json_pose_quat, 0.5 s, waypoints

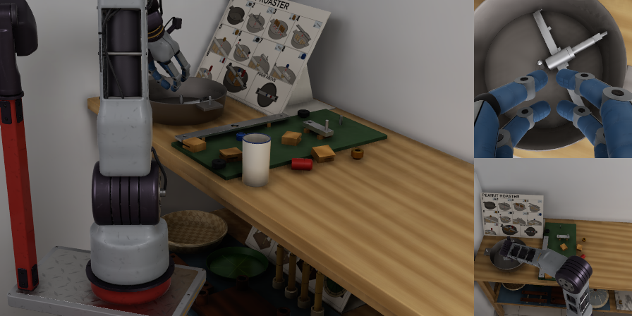R 833 87 101, 46 -17 -87, -38 -92 -2, 7, tips 18 -12 146, 18 11 146, -18 11 146, -18 -11 146. Camera -901 -531 656, 89 23 -38, 26 -97 2
{"arm": {"position": [0.833, 0.087, 0.101], "rotation": [0.040, 0.948, -0.192, 0.251], "gripper": 0.007, "thumb": [0.018, -0.012, 0.146], "index": [0.018, 0.011, 0.146], "middle": [-0.018, 0.011, 0.146], "ring": [-0.018, -0.011, 0.146]}}

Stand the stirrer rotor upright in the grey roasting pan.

{"arm": {"position": [0.856, 0.063, 0.101], "rotation": [-0.056, 0.876, -0.478, 0.012], "gripper": 0.036, "thumb": [0.018, -0.026, 0.147], "index": [0.018, 0.026, 0.147], "middle": [-0.018, 0.026, 0.147], "ring": [-0.018, -0.026, 0.146]}}
